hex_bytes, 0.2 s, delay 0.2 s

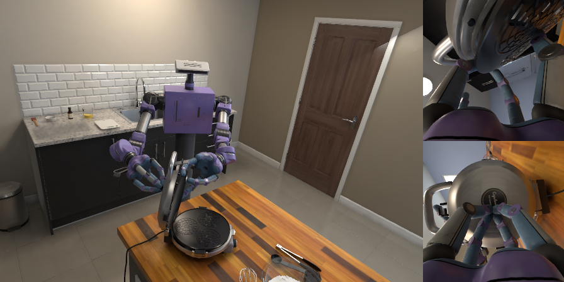R -153 627 919, 76 26 -59, 29 68 67, 5, tips 0 -14 178, 11 -2 178, -1 10 178, -12 -2 178. L -31 554 882, -58 3 -81, -24 95 20, 195, tips 0 110 179, 27 -4 181, 0 -118 175, -5 4 174. Camera 873, 4 40 92, 99 -10 0

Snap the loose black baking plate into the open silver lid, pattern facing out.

8008007FF800800800FFF80080080080080080080080080080080080081B77C7EC7FD801803000800800800838832808800800800800800800
